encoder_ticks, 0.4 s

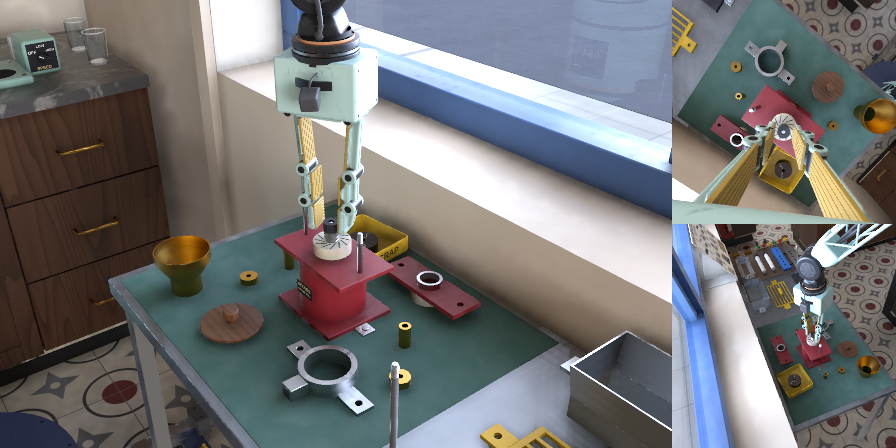R joints 46 40 97 0 43 -77, 589 -583 168, 0 0 -100, -51 86 0, 34. Torso joints 163. Base. Camera 67 -1357 677, 49 72 -49, 82 -57 -2
2575,2503,3149,2052,2540,1170,34,163,0,0,2048

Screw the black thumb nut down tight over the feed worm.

2573,2503,3150,2046,2537,961,0,163,0,0,2048
